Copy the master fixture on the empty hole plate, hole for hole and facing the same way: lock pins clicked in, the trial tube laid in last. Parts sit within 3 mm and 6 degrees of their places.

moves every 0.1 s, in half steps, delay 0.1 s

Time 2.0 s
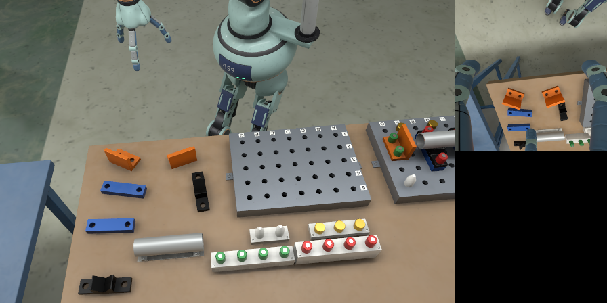C554 R435669467501600500584499446142t500418647i571541647m429541647e494575521

hold
E510503
E531509
E554516
E563518
E550514
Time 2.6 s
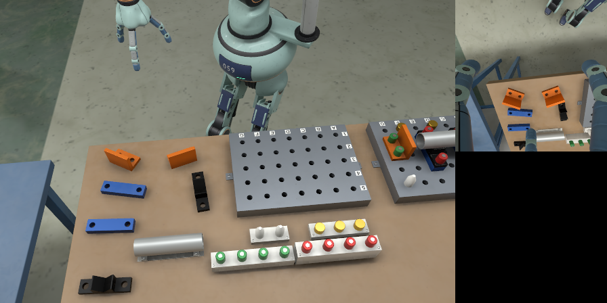C554 R435669467501600500584499446142t500418647i571541647m429541647e494575521

hold
hold
hold
hold
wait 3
B503499504
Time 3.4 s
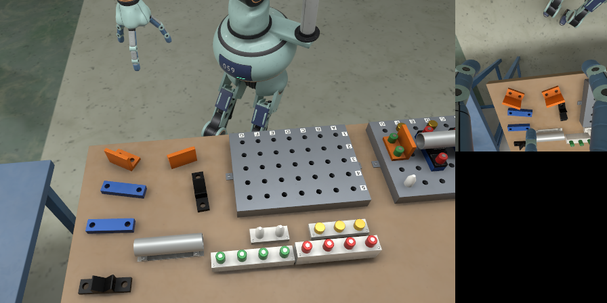C554 R435669467501600500584499446142t500418647i571541647m429541647e494575521

B510497514
B519494527
B529491539
B537489549
B543488559
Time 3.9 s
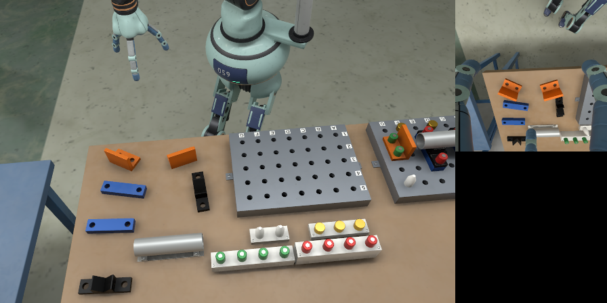C554 R434669451501600500590499456142t500418647i571541647m429541647e487575511

B548487567
B552486572
B555486575
B555486575
B554486573
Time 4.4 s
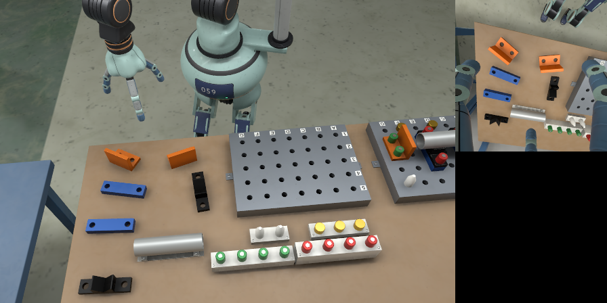C554 R440669412501600501598499482142t500418647i571541647m429541647e475575484

B552487570
B548488566
B541489557
B534490548
B527492537
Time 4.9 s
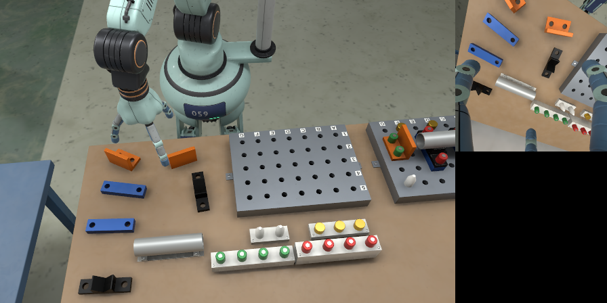C554 R453669380501600501600499506142t500418647i571541647m429541647e470575459

B518494526
B509497513
hold
hold
hold
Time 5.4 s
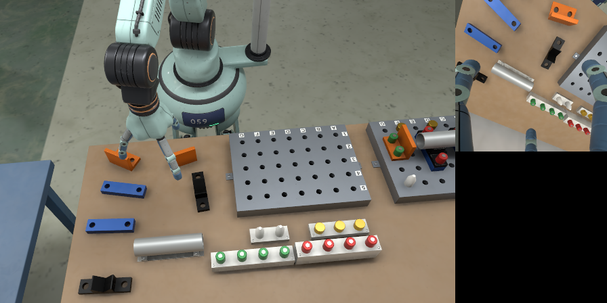C554 R457669375501600501599499511142t500418647i571541647m429541647e470575454

hold
hold
hold
hold
R492510498500508500500t500507500i494497500m506497500
R483520493500516500500t500512500i490494500m510494500
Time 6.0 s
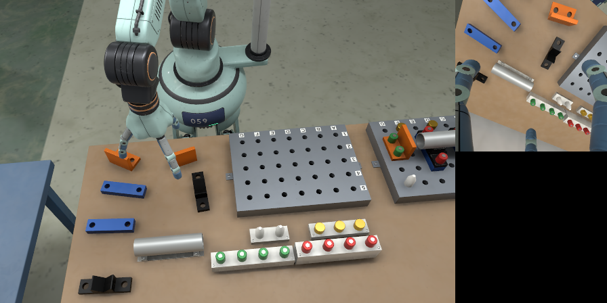C554 R457669374501600501599499510142t500418647i571541647m429541647e470575453

R474532490500526500500t500511500i490494500m510494500
R466540487502532501500t500509499i491495499m509495499
R463542488502534501500t500506500i491495500m509495500
R462542485500536500500t500505500i490495500m510495500
R464544486499536502500t500505500i490494500m510494500
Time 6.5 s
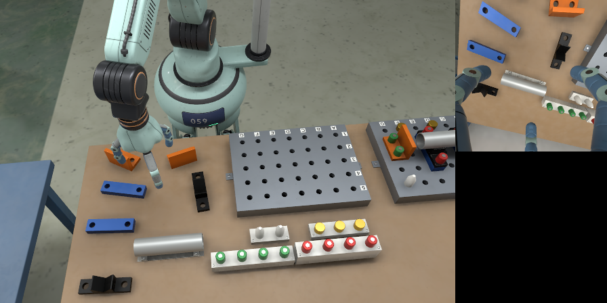C554 R449679371501600502598500483112t500434647i555532647m445532647e466578445

R464544486501536503500t500507500i490494500m510494500
R464544486502536501500t500508500i490494500m510494500
R464544486500536500500t500508500i490494500m510494500
R463544488499536502500t500508500i490494500m510494500
R463544488499534502500t500508500i496497500m504497500
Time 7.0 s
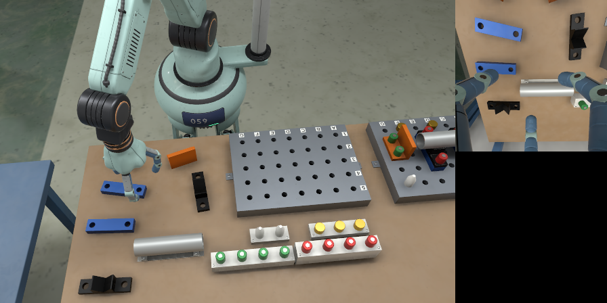C554 R439691367501600503587501450082t500445647i540523647m460523647e461583435

R464546486499536502500t500509500i496497500m504497500
R464544486501536503500t500511500
R466544487501534503500t500502500i494497499m506497499
R466544487499536502500t500510498i484491496m516491496
R464546486499536502500t500504499i496498499m504498499
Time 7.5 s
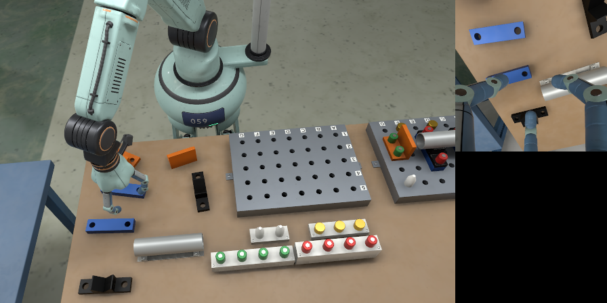C554 R429704363500600503565503424063t500456647i533519646m467518646e455591426

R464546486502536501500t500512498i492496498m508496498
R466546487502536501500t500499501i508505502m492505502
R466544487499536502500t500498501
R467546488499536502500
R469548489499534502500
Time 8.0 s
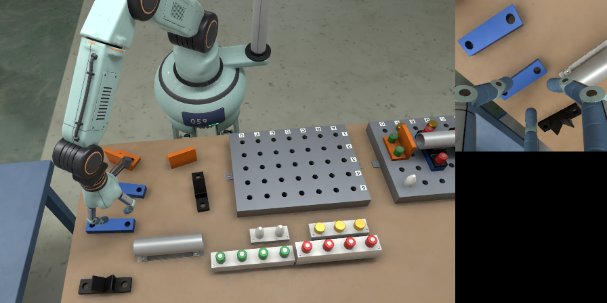C554 R419716359500600504534504406058t500462646i532518646m468518646e448600417

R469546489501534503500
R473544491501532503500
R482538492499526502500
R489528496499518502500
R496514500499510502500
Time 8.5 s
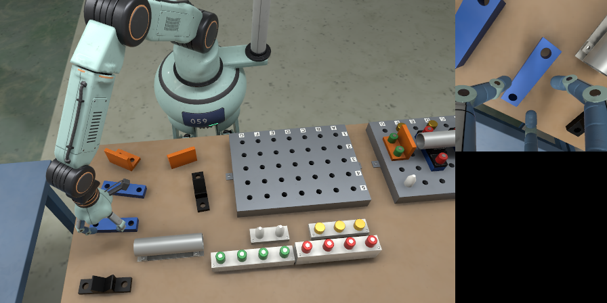C554 R413728357500600505506505400061t500461646i533519647m467519647e443609411

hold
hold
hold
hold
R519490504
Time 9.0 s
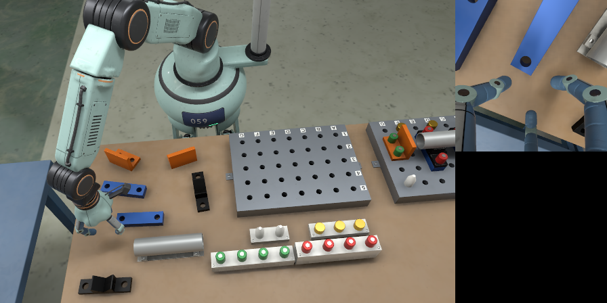C554 R412729357500600505503505400061t500461646i533519647m467519647e443609411

R542480508500498500500
R570486515
R586500519
R570512515500498500500
R548520509
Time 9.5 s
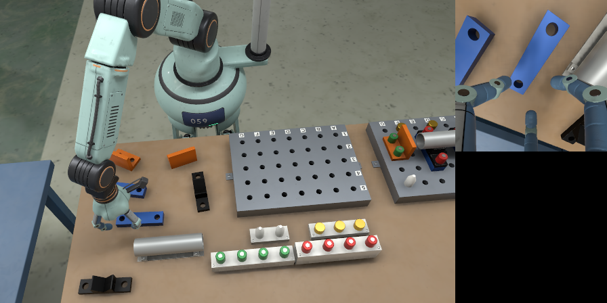C554 R428727361499600504504504400061t500461646i533519647m467519647e452602414

R523514504
R506506501501500498500
hold
hold
R500502504
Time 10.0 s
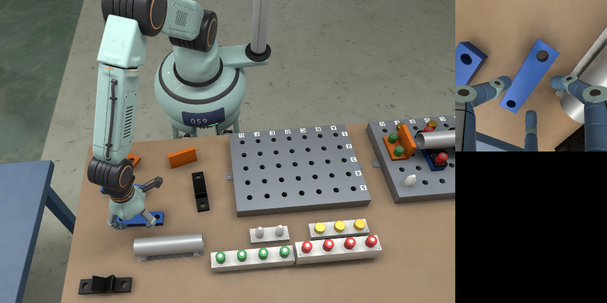C554 R432730361499600505505505400061t500461646i533519647m467519647e453603413

R500508507500502500500
R500514504
R500520500
R500524500
R500528500
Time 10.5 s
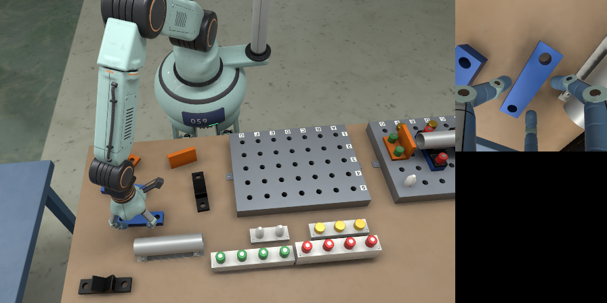C554 R432733362500600505504505400061t500461646i533519647m467519647e452605412

R500522500
R500514500
R500508500
hold
hold
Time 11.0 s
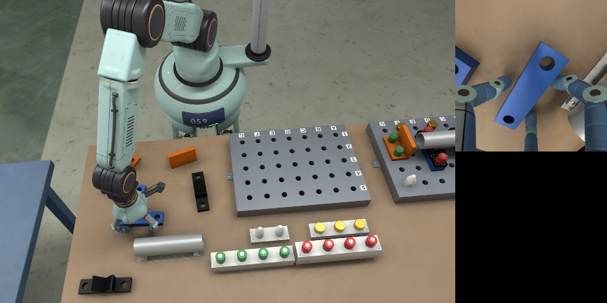C554 R432738362500600505504505400061t500461646i533519647m467519647e451607410

R500502500501502498500t500512500i490494500m510494500
R501502498
Rt500512500i490494500m511494500
Rt500502499i499499499m501499499
Rt500512495i489492495m511492495
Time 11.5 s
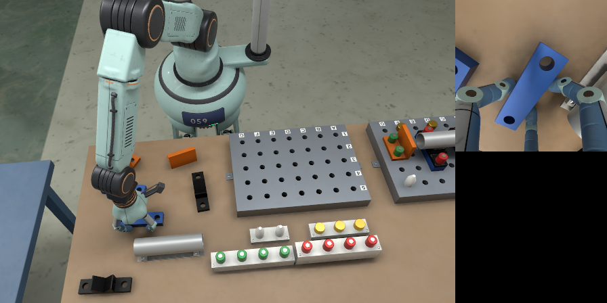C554 R432738362500600505503505400046t500468648i526516647m474516647e451607410

Rt500521491i478485488m521485488
Rt500527488i472481484m528481484
Ri476483485m524483485
Ri483484488m517484488
Ri489484491m512484491
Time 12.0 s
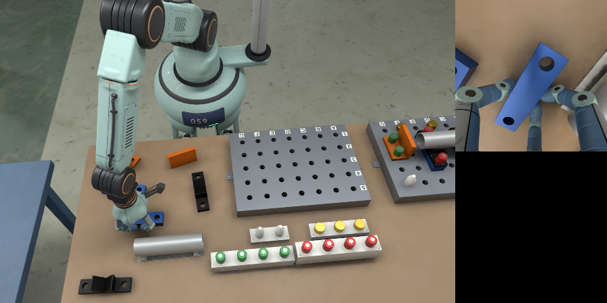C554 R432738362500600505503505400027t500469647i508515641m491515641e451607410

hold
hold
R500498500
R502492501
R508476502500506500500
R521460507499514502500
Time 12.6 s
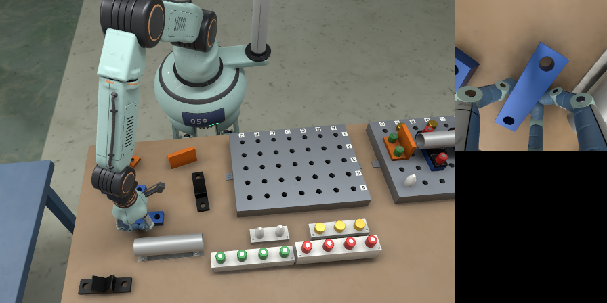C554 R433736362500600505501505400027t500469647i508515641m492515641e452606411

R548452516497522501500
R576450525498530499500
R591460531501532498500
R596470534500532500500
R598478533500534500500
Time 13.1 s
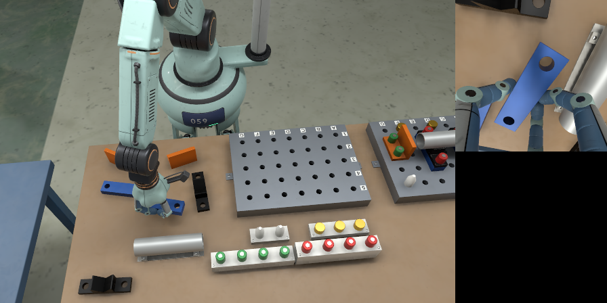C554 R453725370501600503475503403027t500469647i508515641m492515641e463594420

R600480534501534498500
R600484534499534497500
R598486533499534497500
R600488534501534498500
R600490534501532498500
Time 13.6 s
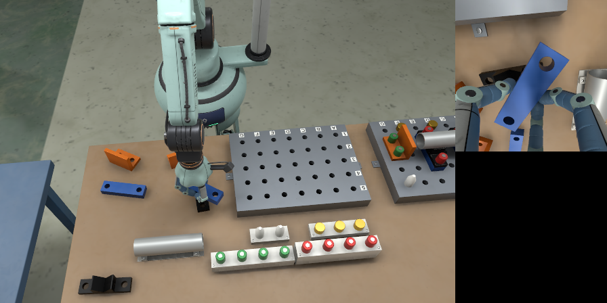C554 R480721380501600503445503417027t500469647i508515641m492515641e475587428

R601492532499532497500
R601494532499534497500
R603494533501534498500
R602496535502534497500
R602498535502532497500
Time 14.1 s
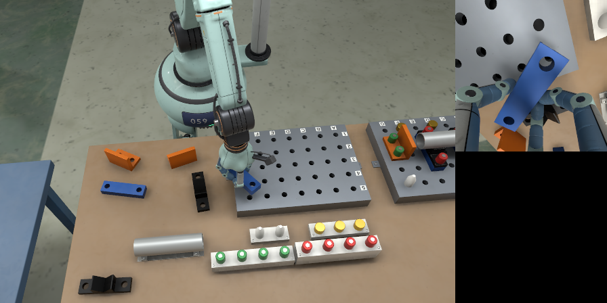C554 R507719390502600502421503438027t500469647i508515641m493515641e486585434

R603498533501534498500
R603500533499534497500
R602502535500532496500
R602504535502534497500
R601506532502534497500
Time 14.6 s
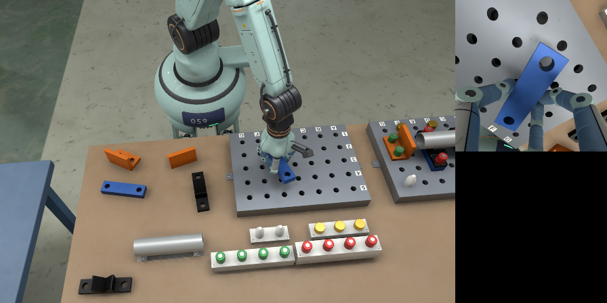C554 R535720400503600501406503466027t500469647i508515641m493515641e498586437

R599510531501532498500
R593514530501530498500
R568520523500522496500
R539524513500514496500
R515516506501508498500
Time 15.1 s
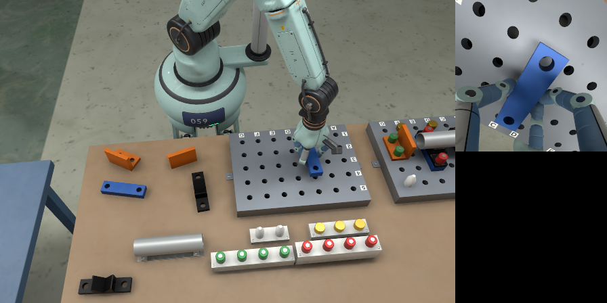C554 R555724408505600500401504489027t500469647i508515641m493515641e510591437

R503504502
hold
hold
R500502496501500498500
R500504493502502497500
R498504492502502497500
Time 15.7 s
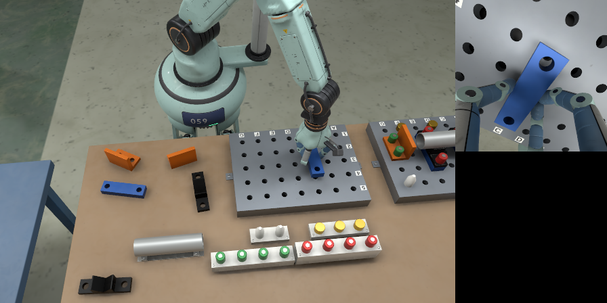C554 R556725407505600501401506491027t500469647i508515641m493515641e511592436

R498504492
R499506495501500498500
R500508500
R500508500
R500506500
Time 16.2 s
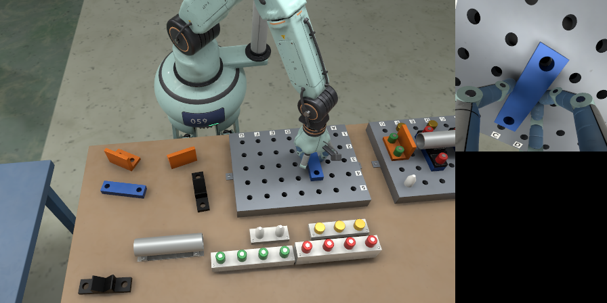C554 R555728406507600502401507492027t500469647i508515641m493515641e511594434

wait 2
Rt500514495i495493496m505493496
Rt500501500i499500500m501500500
Rt500498500i502501500m498501500
Rt500496500i504502501m496502501
R500502500t500490500i516506503m484506503
Rt500489499i523505504m476506504
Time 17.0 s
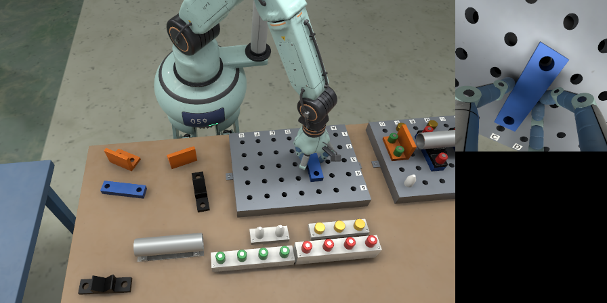C554 R555728406507600502401507492033t500465647i510517641m490517641e511594434

Rt500496500i519503504m480503504
Rt500502500i512500503m488500503
R500490500i508500502m492500502
R500470500i508500502m493500502
R480458498500494500500i503500501m497500501
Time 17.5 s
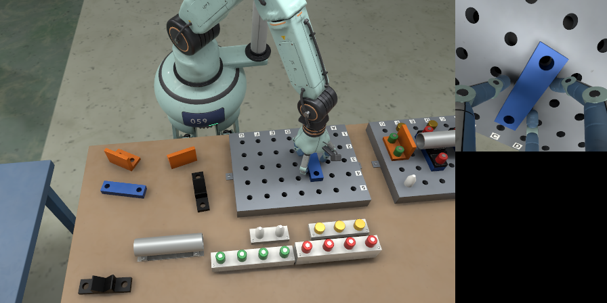C554 R555726406507600502401507492061t500460647i533520646m467520646e510592436

R444460493499484502500m500499500
R415470491499476502500i499500500
R401482487499472502500
R397492487499470502500
R394496488499470502500
